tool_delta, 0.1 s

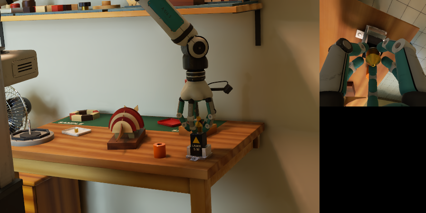R 97 412 1629, 0 100 0, -87 0 -49, 36, tips 0 -26 147, 25 -8 147, 15 21 146, -15 21 147, -26 -8 146. Base. Camera 510, -1 20 98, 100 6 0

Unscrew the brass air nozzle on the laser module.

R500500499500500499495t500505500i496501500m498497500r502497500l503501500 B500500500
